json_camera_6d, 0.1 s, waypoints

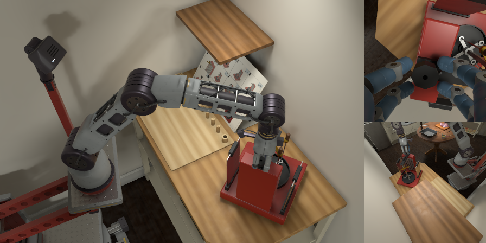R 266 130 1289, 4 64 77, 26 -75 61, 30, tips 19 -23 146, 18 23 146, -18 23 146, -18 -23 147. Base. Camera 1421, -5 -64 -77
{"arm": {"position": [0.266, 0.130, 1.289], "rotation": [-0.964, -0.177, 0.198, 0.262, -0.749, 0.608], "gripper": 0.030, "thumb": [0.019, -0.023, 0.146], "index": [0.018, 0.023, 0.146], "middle": [-0.018, 0.023, 0.146], "ring": [-0.018, -0.023, 0.147]}, "base": [0.000, 0.000, 0.000]}

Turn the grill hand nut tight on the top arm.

{"arm": {"position": [0.265, 0.130, 1.288], "rotation": [-0.903, 0.353, -0.245, -0.428, -0.685, 0.590], "gripper": 0.029, "thumb": [0.019, -0.022, 0.147], "index": [0.018, 0.023, 0.146], "middle": [-0.018, 0.023, 0.146], "ring": [-0.018, -0.024, 0.147]}, "base": [0.000, 0.000, 0.000]}
